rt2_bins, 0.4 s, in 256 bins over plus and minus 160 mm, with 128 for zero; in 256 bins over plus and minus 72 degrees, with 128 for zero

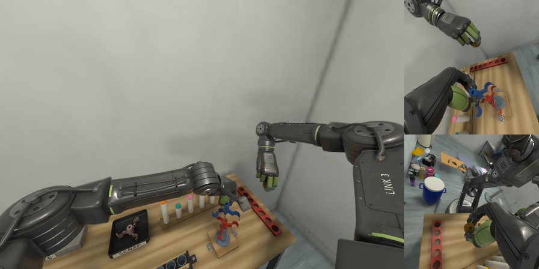R 376 -449 244, -1 -2 -100, -83 56 0, 22, tips 14 28 124, 23 64 125, 6 66 125, -10 43 56, -22 42 51. L 373 -249 233, 1 -2 -100, -44 90 -3, 13, tips 15 -32 124, 24 -61 125, 6 -60 125, -10 -43 56, -22 -42 51. Base. Camera 108 -41 669, 83 -36 -44, -40 -92 0

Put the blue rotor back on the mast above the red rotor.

0 128 128 128 128 128 128 237 128 128 128 128 128 128 128 128 128 128 128 128 128 128 128 128 128 121 128 128 128 255 128 128 128 128 128 128 128 128 128 128 128 128 128 128 128 128 128 128
